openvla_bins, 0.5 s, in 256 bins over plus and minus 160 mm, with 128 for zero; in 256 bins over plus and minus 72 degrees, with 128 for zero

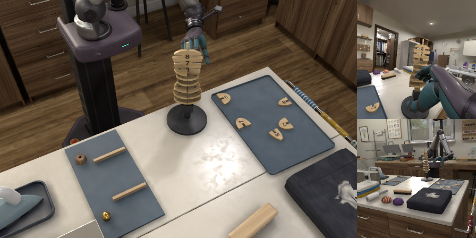R 87 -209 1367, 29 96 -3, -44 11 -89, 70, tips 15 5 124, 21 89 126, 4 89 125, -12 90 122, -27 89 109. Base. Camera 1950, 1 -66 -75

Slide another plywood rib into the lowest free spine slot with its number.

121 156 148 118 182 129 186 128 128 128 128 128 128 128 128 128 128 128 128 128 128 128 128 128 128
